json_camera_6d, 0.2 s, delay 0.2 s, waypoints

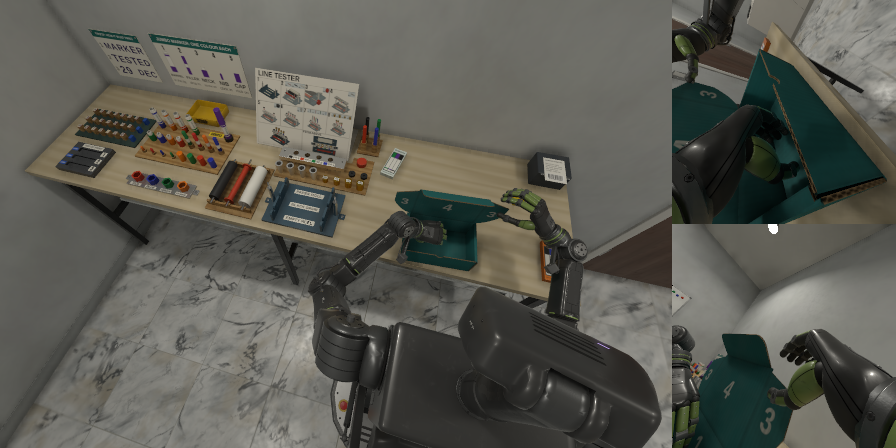R 501 -49 892, -77 -35 53, -20 -66 -73, 54, tips 15 12 124, 21 81 126, 4 81 125, -12 82 122, -27 84 109. L 325 53 1070, 16 10 98, -97 -16 17, 46, tips 15 -16 124, 21 -77 125, 4 -78 126, -12 -78 122, -28 -80 109. Base. Camera 1783, -2 -49 -87
{"right": {"position": [0.501, -0.049, 0.892], "rotation": [-0.604, 0.666, -0.438, -0.195, -0.656, -0.729], "gripper": 0.054, "thumb": [0.015, 0.012, 0.124], "index": [0.021, 0.081, 0.126], "middle": [0.004, 0.081, 0.125], "ring": [-0.012, 0.082, 0.122], "little": [-0.027, 0.084, 0.109]}, "left": {"position": [0.325, 0.053, 1.070], "rotation": [-0.176, 0.982, -0.072, -0.972, -0.161, 0.171], "gripper": 0.046, "thumb": [0.015, -0.016, 0.124], "index": [0.021, -0.077, 0.125], "middle": [0.004, -0.078, 0.126], "ring": [-0.012, -0.078, 0.122], "little": [-0.028, -0.080, 0.109]}, "base": [0.000, 0.000, 0.000]}

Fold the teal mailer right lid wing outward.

{"right": {"position": [0.516, -0.044, 0.912], "rotation": [-0.683, 0.334, -0.650, -0.098, -0.923, -0.371], "gripper": 0.054, "thumb": [0.015, 0.012, 0.124], "index": [0.021, 0.081, 0.126], "middle": [0.004, 0.081, 0.125], "ring": [-0.012, 0.082, 0.122], "little": [-0.027, 0.084, 0.109]}, "left": {"position": [0.325, 0.059, 1.078], "rotation": [-0.169, 0.981, -0.095, -0.972, -0.150, 0.178], "gripper": 0.046, "thumb": [0.026, -0.016, 0.124], "index": [0.021, -0.077, 0.126], "middle": [0.004, -0.078, 0.126], "ring": [-0.012, -0.078, 0.122], "little": [-0.028, -0.080, 0.109]}, "base": [0.000, 0.000, 0.000]}
